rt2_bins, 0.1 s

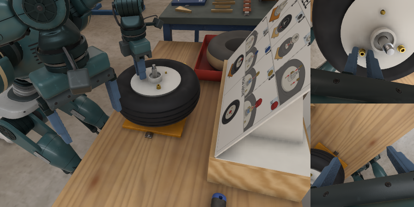R 460 -311 255, 1 0 -100, -50 -87 -1, 97. L 432 -12 159, 0 0 -100, 67 -74 0, 18. Base. Camera 685 -541 529, -29 70 -65, 95 30 -10

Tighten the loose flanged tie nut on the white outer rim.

0 128 128 128 128 128 128 30 128 128 128 128 128 170 213 128 128 128
